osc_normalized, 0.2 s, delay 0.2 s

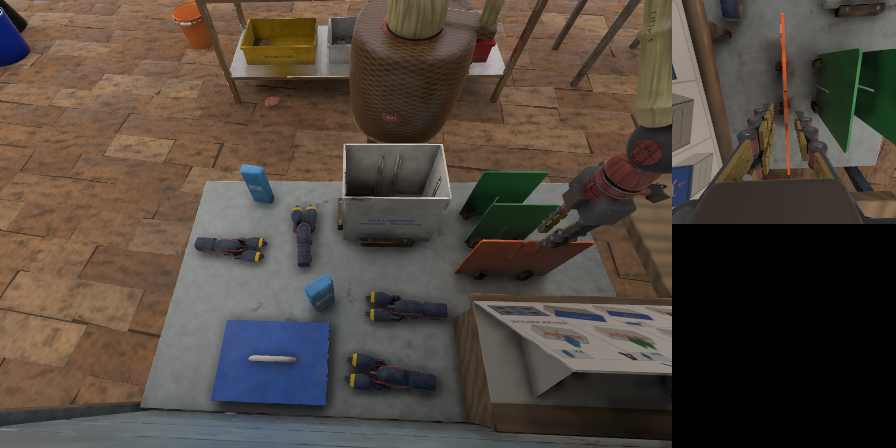R 529 424 217, 0 0 -100, -96 -29 0, 26. Base. Camera 951 101 821, -44 -18 -88, -32 95 -4

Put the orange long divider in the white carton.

[-0.005, 0.001, -0.098, 0.000, 0.000, 0.000, 0.61, 0.000, 0.000, 0.000]
